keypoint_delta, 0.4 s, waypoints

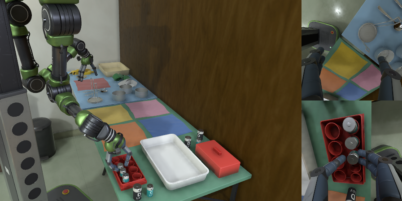R -113 676 824, 21 98 -6, -90 16 -41, 28, tips 0 -23 145, 12 22 146, -12 22 146. L -413 497 1521, 0 100 0, 52 0 85, 126, tips 0 75 145, 12 -74 147, -12 -74 147. Base. Camera 1523, 1 40 92, 100 -3 0

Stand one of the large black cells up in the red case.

R512444506509498509489501496t500495500i500505500m500507500 L500500500500500500500500500 B500500500
